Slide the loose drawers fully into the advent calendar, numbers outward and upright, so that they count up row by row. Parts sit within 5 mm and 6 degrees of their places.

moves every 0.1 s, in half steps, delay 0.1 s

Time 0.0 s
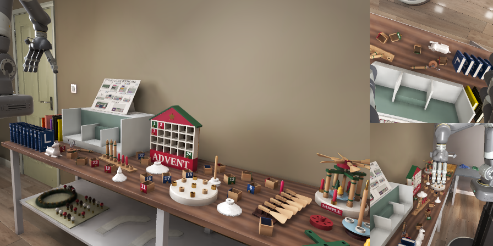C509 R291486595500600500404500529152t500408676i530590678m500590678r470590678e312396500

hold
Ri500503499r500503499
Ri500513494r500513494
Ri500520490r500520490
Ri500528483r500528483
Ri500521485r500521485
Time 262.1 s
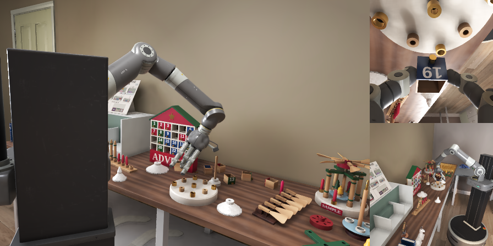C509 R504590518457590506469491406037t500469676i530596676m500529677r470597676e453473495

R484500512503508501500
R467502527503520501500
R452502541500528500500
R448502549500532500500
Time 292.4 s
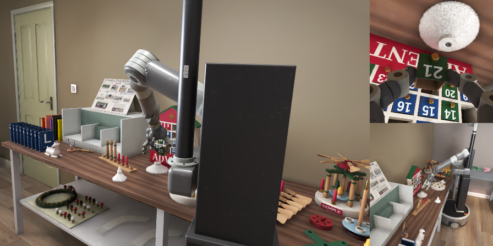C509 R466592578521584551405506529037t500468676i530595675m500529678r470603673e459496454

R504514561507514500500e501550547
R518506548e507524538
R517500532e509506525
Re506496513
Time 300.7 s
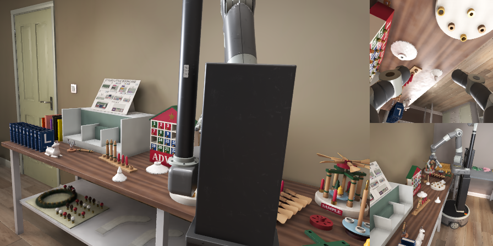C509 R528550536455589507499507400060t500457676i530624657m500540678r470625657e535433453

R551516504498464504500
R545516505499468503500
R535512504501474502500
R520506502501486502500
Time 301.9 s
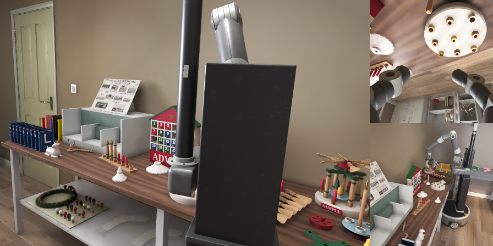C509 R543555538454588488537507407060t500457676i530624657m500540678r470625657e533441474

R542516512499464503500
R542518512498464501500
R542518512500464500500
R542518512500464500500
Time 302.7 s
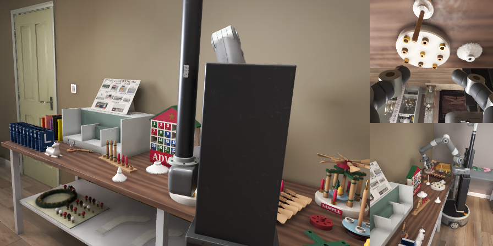C509 R561562542464587465578507438060t500457676i530624657m500540678r470625657e538456494

R541518513500464500500
R539518514500464500500e500534531
R539518514502464499500
R537520515502464499500
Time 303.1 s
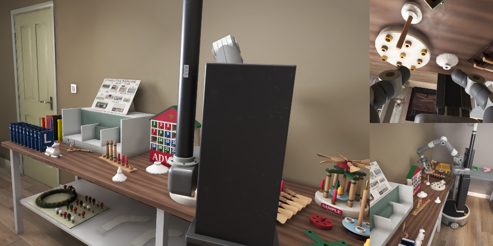C509 R571567545477587456594508466060t500457676i530624657m500540678r470625657e539463501

R539520514500464500500
R539520514500464500500
R539520514502464499500
R538520512502464499500
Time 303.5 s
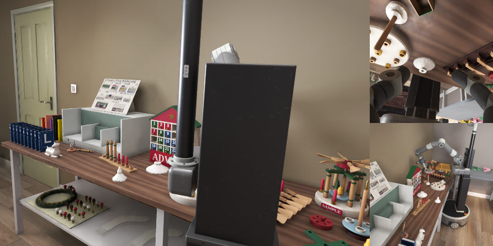C509 R579571548487587452599508489060t500457676i530624657m500540678r470625657e540469506

R538520512502464499500
R541522513502464499500
R541524513502464499500
R540524511500464500500
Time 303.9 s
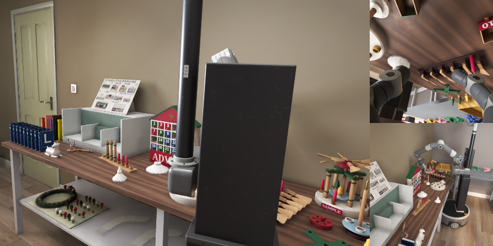C509 R588576551501587451598509517060t500457676i530624657m500540678r470625657e540474509

R540526511500464500500
R540528511502464499500
R540528508502464499500
R542532507502464499500
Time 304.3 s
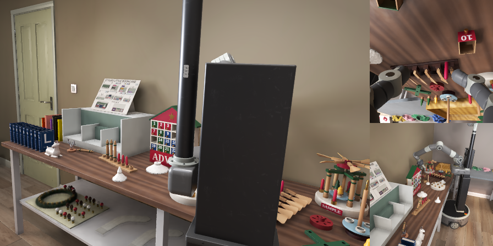C509 R598582553516587453588509547060t500457676i530624657m500540678r470625657e540478511

R544536506502464499500e487518510
R544542506502464499500e477528512
R543550502502466499500e482530513
R545558496502470499500
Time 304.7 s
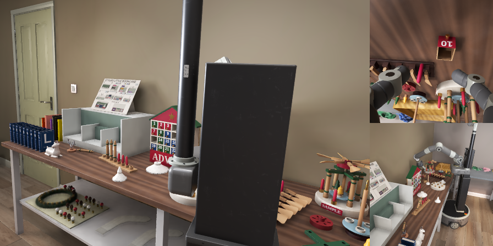C509 R608592555527587459572509569060t500457676i530624657m500540678r470625657e538483514

R534556491502480499500
R522550486502490499500
R509528492
R502510496
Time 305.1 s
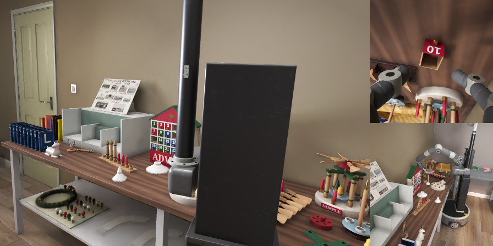C509 R614602553532587463565509575061t500457676i530624657m500540678r470625657e538487516

hold
R500500500
R500502500
R506520494
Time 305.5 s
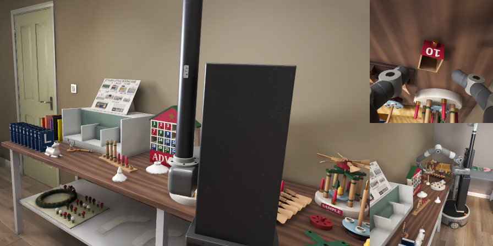C509 R614602553532587463565508575061t500457676i530624657m500540678r470625657e538487516

R512540488497500499500t500501500m500499500
R514550484t500504499i500498501m500494499r500499501
R512550485t500503500i500501500m500497500r500500499
R510542487t500506499i500499501m500491498r500499501
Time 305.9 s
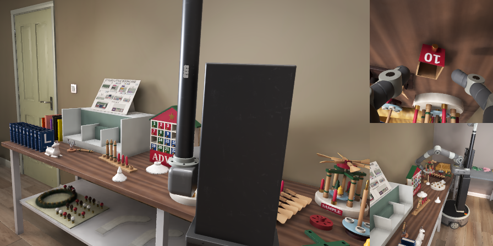C509 R616612550532587462565509575055t500459676i530623658m500537678r470624657e540493518

R508530490t500501500i500502499m500499500r500500499
R504516495m500502500r500503497
Rm500504501
Rr500503497
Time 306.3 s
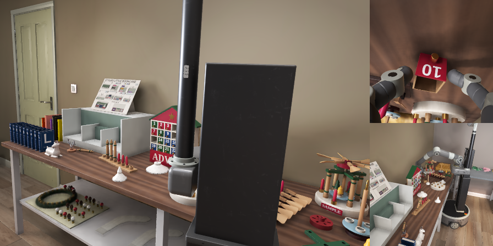C509 R617616549532587462565509575053t500461676i530625657m500536678r470621660e541496519

Rt500504500m500496500r500503497
Rt500511500m500488500
Rt500512500
Rt500511500m500489500
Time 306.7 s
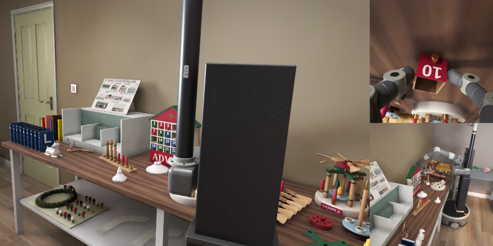C509 R617616549532587462565509575041t500467676i530625657m500531679r470620661e541496519

Rt500504498i500499501m500492497
Rt500515495i500496504m500473490r500501499
Rt500526489i500492507m500458480r500497503
Rt500529488i500491507m500456479r500494505
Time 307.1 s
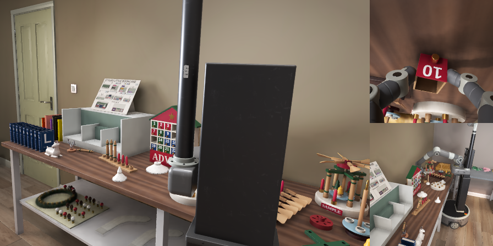C509 R617616549532587462565509575038t500468676i530621660m500529678r470619662e541496519

Rt500531488i500492507m500455478r500493505
Rt500530489i500492506r500493505
Rt500529489i500492505r500494504
Ri500492505r500493504
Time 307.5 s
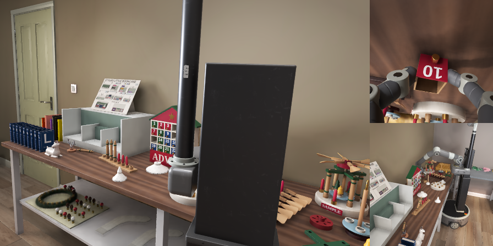C509 R617616549532587462565509575037t500469675i530609669m500529678r470610669e541496519

Ri500493504r500494504
R500494500i500492504r500494504
R496472500500504500500i500493504r500494503
R490448499501510502500i500494503r500498501
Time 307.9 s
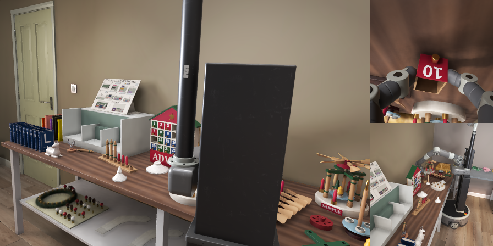C509 R617614549532587461566509575037t500469675i530601673m500529678r470603673e540494519

R477436500501520502500i500495503r500499500
R467436499501530502500r500497501
R461446501501536502500
R460452499501538502500i500499500r500496502
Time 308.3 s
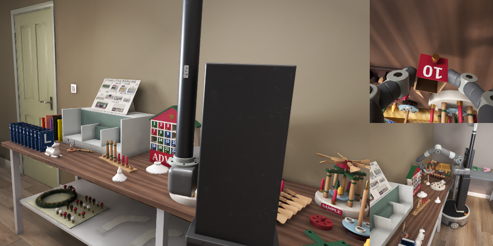C509 R609599548521588457582508557037t500469675i530597676m500529678r470599675e540486516

R460458499501538502500r500496502
R460462499501538502500
R458466497499538503500i500499500
R460466499501536502500
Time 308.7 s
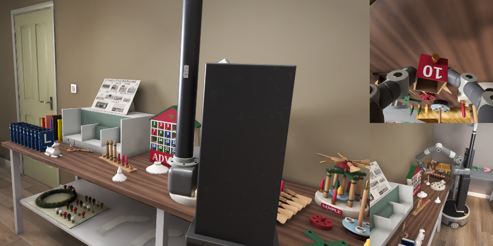C509 R601592548509588454593509535037t500469675i530596676m500529678r470596676e541481513

R460468499501536502500
R458470497501538502500
R460472496501538502500
R458472497501538502500
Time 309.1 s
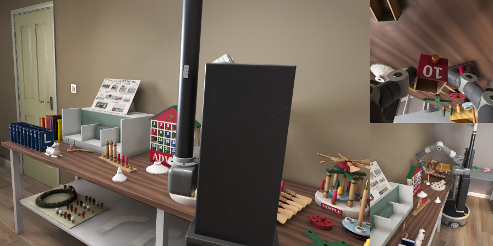C509 R592585548496589455599508508037t500469675i530595676m500529678r470595676e541476511

R457474498501536502500
R458476500500536500500
R460478499500536500500
R458478497501536502500
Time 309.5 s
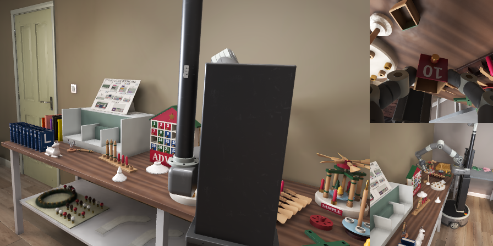C509 R582580547484590459598508480037t500469675i530595676m500529678r470595676e540471507

R458478497501536502500
R457480498501538502500
R458484500500538500500
R458484500500536500500
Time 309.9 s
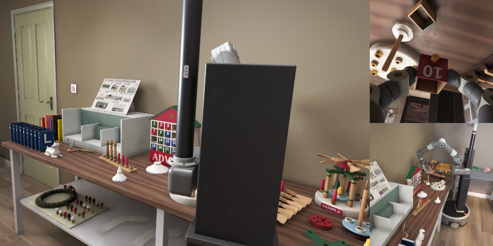C509 R571575547472590467586508450037t500469675i530595676m500529678r470595676e539465503

R457484498500536500500
R455484499501536502500
R455486499501536502500
R455488499500536500500
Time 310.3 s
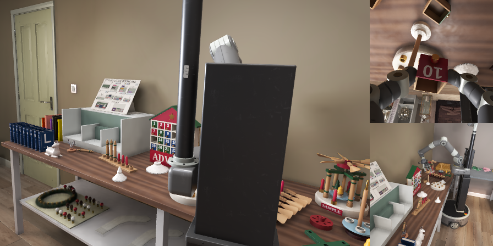C509 R562572547464590475572509431037t500469675i530595676m500529678r470595676e536459497

R455490499500536500500
R455492499500536500500
R455492499500536500500
R453492501500536500500
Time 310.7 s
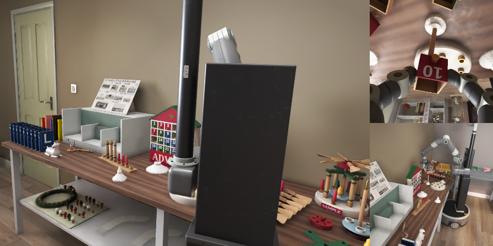C509 R552570548459590486550509414037t500469675i530595676m500529678r470595676e532453491

R453494501501536502500e478480471
R456494501501534502500
R463496501500528500500
R472496501498522501500
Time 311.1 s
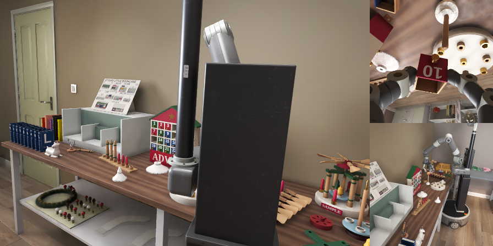C509 R542569548456590497524509403037t500469675i530595676m500529678r470595676e528449484

R484498501498514501500
R496500500500504500500
R500500500
hold
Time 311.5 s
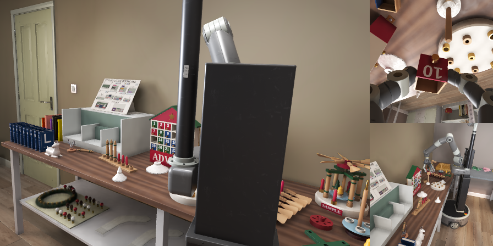C509 R540569548456590499520509403037t500469675i530595676m500529678r470595676e527448482

R497500499500500500500
R488498500500510500500
R475498501501520502500
R464496503501528502500
R458496505500534500500
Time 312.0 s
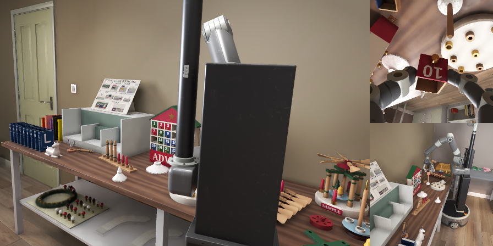C509 R536569549456590504510509401037t500469675i530595676m500529678r470595676e526446479

R456496506500536500500
R456498506500536500500
R455498507500536500500
R455498507501538502500
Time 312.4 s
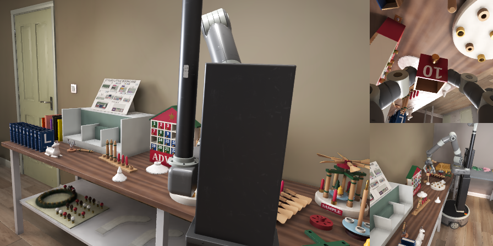C509 R527568550458590516483509402037t500469675i530595676m500529678r470595676e522442471

R456496508501538502500
R459498509500536500500
R458500512500536500500
R456500513503536501500e474496469
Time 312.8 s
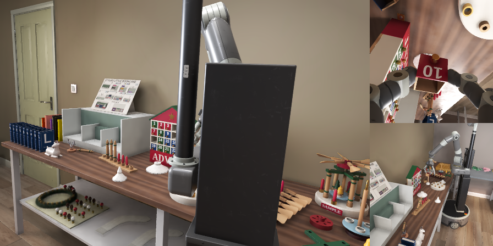C509 R517568553464589527456509411037t500469675i530595676m500529678r470595676e519440464

R458498512503538501500
R458498512500538500500
R459500513500536500500
R458502516501536502500
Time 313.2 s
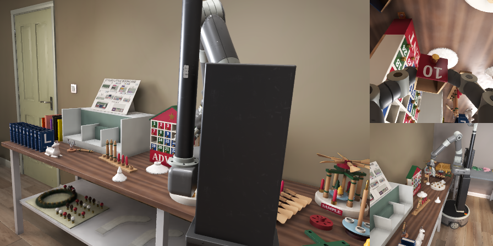C509 R507568556474589538429509430037t500469675i530595676m500529678r470595676e512440458

R460502515503536501500
R460500515503536501500
R459502518503538501500
R460502520502538499500
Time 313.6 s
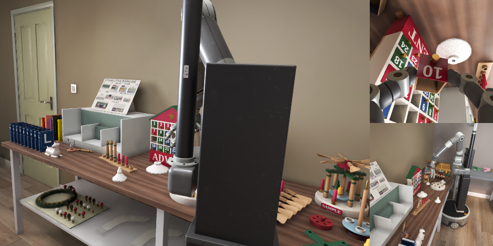C509 R500568559483588544414509449037t500469675i530595676m500529678r470595676e502444454

R460502520500536500500
R460502520501538502500
R463504520503538501500
R463504523503538501500
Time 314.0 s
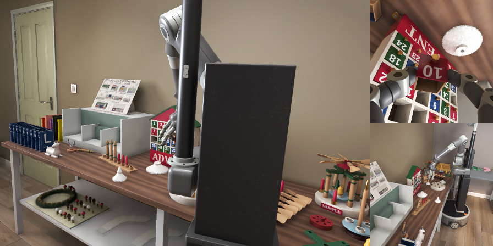C509 R491569564496588548403509476037t500469675i530595676m500529678r470595676e483455448

R463504523502538499500
R464502525502538499500
R466502525503536501500
R468504529503536501500
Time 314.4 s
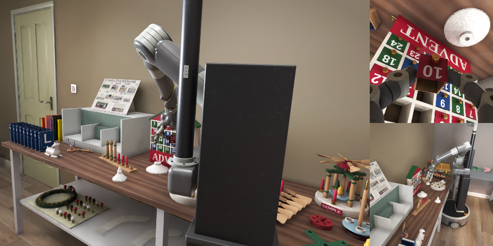C509 R482570570512587547401509507037t500469675i530595676m500529678r470595676e467473445

R472502534503536501500
R475504536502536499500
R485502537502530499500
R496502540501522502500
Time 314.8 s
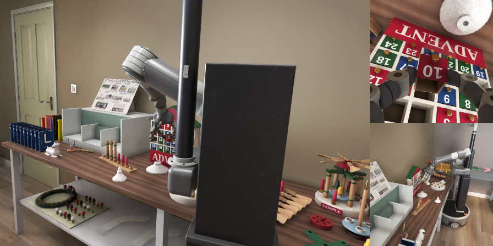C509 R477570576524587544405510531037t500469675i530595676m500529678r470595676e461488451

R508500540501512502500
R517500534
R512498519
hold
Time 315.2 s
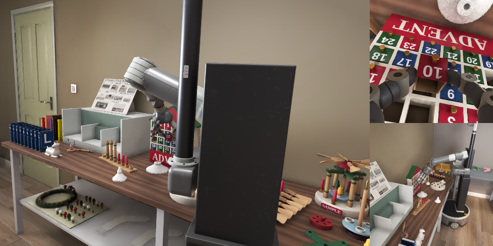C509 R479570584527586542408510538037t500469675i530595676m500529678r470595676e462491458

R500500500
R500500500
hold
hold
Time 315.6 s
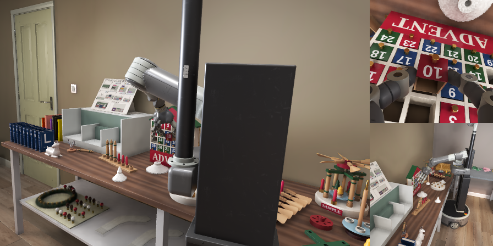C509 R479570584526586543408510538037t500469675i530595676m500529678r470595676e462491458

R503500501501500502500
R505500504502500503500
R509500506502500503500
R509500506
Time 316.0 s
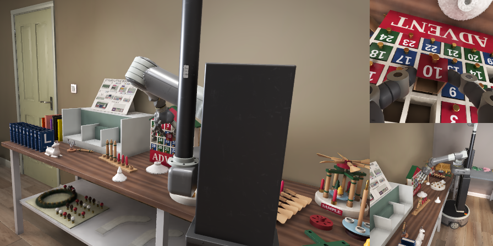C509 R481571585525586544408507538037t500469675i530595676m500529678r470595676e462490458

R505500509
R504498510
R506500510
R508500509
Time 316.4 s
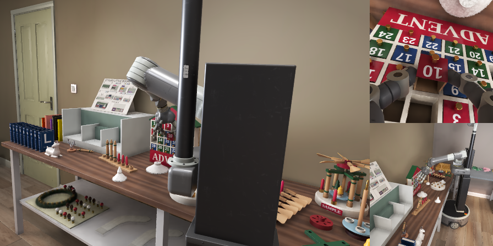C509 R481570587525586544408507538037t500469675i530595676m500529678r470595676e463490460

R508500509
R505498509
R505498509
R505500509
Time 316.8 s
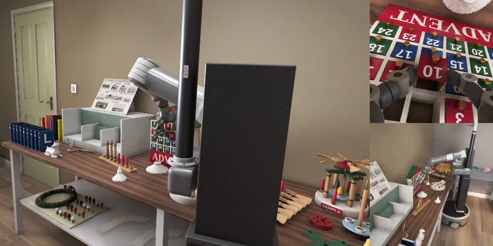C509 R483570589525586544408507538037t500469675i530595676m500529678r470595676e463490462

hold
hold
hold
Rt500518494m500471489
Rt500503499m500495499
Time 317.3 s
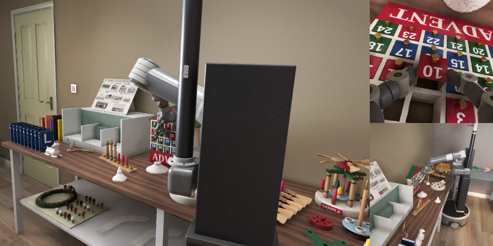C509 R483571590525586544408507538038t500469675i530595676m500529678r470595676e464491463

Rt500499500m500501500
Rt500498500m500502500
Rt500497500m500502500
Rt500494500i500505497m500505500r500505497
Rt500494500i500516491m500505500r500517491
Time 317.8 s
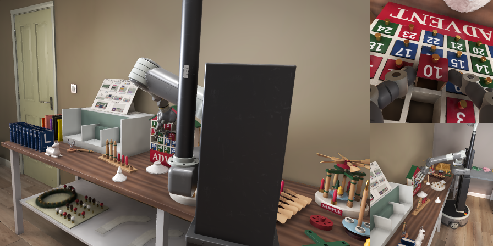C509 R483570590525586544408507538044t500465675i530595676m500533678r470595676e464491463

Ri500520488r500522486
Rt500498501i500517489r500520486
Ri500512492r500511491
R498500492i500508494
